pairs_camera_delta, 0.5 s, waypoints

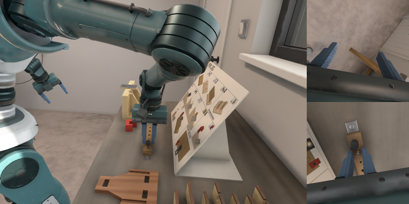R -16 127 663, -5 93 36, -100 -6 2, 19. L -513 -31 1036, 20 65 73, 82 -52 25, 88. Base. Camera 1240, 5 -93 -37

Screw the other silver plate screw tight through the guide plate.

R: grip=-19
